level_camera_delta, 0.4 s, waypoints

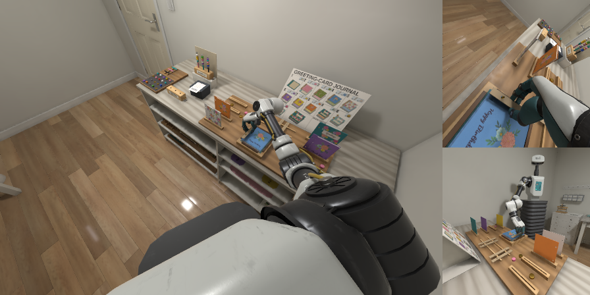R 160 649 571, 9 99 -7, -79 12 61, 13, tips 15 31 124, 24 60 125, 6 59 125, -10 43 56, -22 42 51. Base. Head -25 55. Camera 733, 0 82 57, 100 0 0

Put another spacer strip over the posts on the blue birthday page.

R502509501500500500487t501515495i499493498m500493497r500500500l500500500 B500500500
